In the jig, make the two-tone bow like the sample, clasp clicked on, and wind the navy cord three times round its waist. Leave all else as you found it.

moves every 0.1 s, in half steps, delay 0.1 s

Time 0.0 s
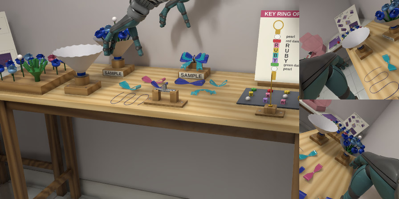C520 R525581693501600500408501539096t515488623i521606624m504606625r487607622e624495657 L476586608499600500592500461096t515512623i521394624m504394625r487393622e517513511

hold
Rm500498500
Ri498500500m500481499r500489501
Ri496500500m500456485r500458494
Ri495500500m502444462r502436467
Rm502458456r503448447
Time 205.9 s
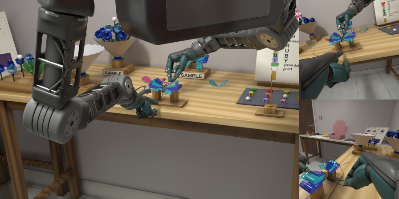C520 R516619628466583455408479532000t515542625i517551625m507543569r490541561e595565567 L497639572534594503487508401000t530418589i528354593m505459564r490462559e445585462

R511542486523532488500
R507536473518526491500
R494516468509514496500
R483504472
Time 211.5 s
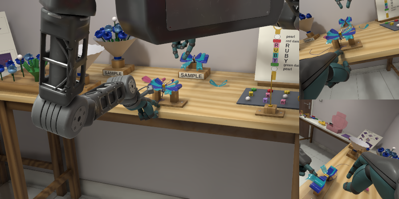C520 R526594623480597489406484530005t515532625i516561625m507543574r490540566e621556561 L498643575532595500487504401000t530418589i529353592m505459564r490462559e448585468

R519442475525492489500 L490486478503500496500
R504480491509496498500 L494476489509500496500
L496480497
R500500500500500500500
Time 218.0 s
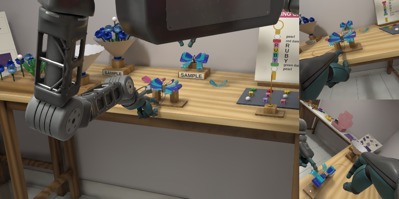C520 R530584620487599503404486523005t515532625i516561625m507543574r490540566e630547560 L498640575534594504487509401000t530418589i529353591m505459564r490462559e446584465

L500500500
hold
R505496497t500495500i499506500 L495498495t500498498
R524472480t500483500i499517500 L478492467
R540450465t500478500i499522500 L457486438
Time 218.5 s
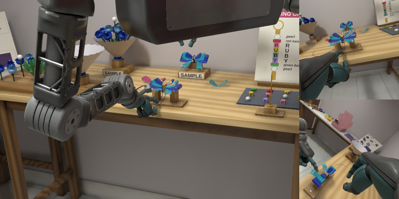C520 R531583619486599503404486523009t515530625i515564625m507543574r490540566e631546560 L497639574534594504487509401000t530418588i529353591m505459564r490462559e445584465

R531462469e544444486 L448482424
R511486488 L443474427498500502500
L437464438493500505500
L435458446489502506500
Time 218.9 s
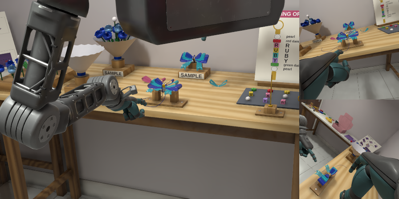C520 R536577615487599504404486523038t515510625i515584625m507543574r490540566e638537557 L485634558533594503487507401000t530416587i529353591m505459564r490462559e435581451

R500500500 L436452452485502505500
L434450454485500505500
L433450456487500505500
L439454457487500505500
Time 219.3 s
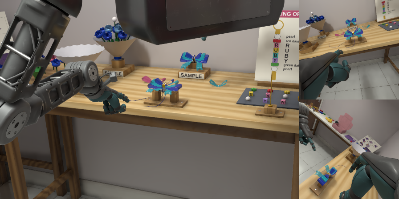C520 R536577615487599503404486523039t515509625i515584625m507543574r490540566e638537557 L471624548529595494487497401000t530416587i529353591m505459564r490462559e423574443

L463472472491500504500
R500500500
L500500500
hold
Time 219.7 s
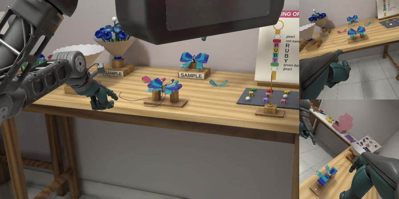C520 R536577615487599503404486523039t515509625i515584625m507543574r490540566e638537557 L465619543527596489487492401000t530416587i529353591m505459564r490462559e416568439

hold
hold
hold
hold
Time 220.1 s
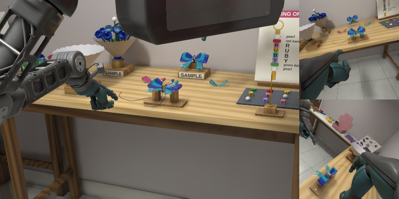C520 R536577615487599503404486523039t515509625i515584625m507543574r490540566e638537557 L464619543527596489487492401000t530416587i529353591m505459564r490462559e416568439

hold
hold
hold
hold
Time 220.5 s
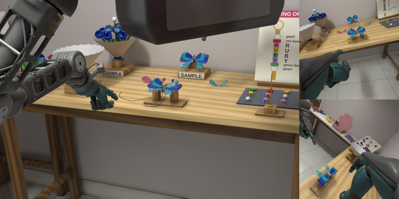C520 R536577615487599503404486523039t515509625i515584625m507543574r490540566e638537557 L464619543527596489487492401000t530416587i529353591m505459564r490462559e416568439

hold
hold
hold
hold
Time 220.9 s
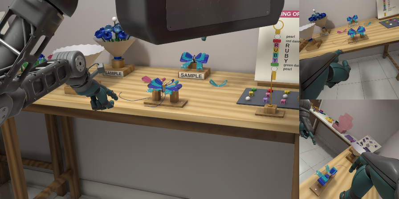C520 R536577615487599503404486523039t515509625i515584625m507543574r490540566e638537557 L464619543527596489487492401000t530416587i529353591m505459564r490462559e416568439

done
